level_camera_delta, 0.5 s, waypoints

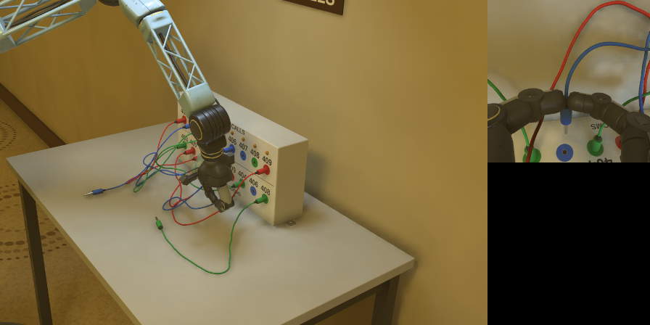R -53 819 1443, 6 97 25, -57 -17 81, 0, tips 0 -16 158, 30 123 159, 0 8 160, -30 119 162. Base. Camera 888, 1 43 90, 100 -3 0

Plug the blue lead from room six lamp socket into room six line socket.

R529500520495500497499t500505497i500500500m500493496r500500500 B500500500
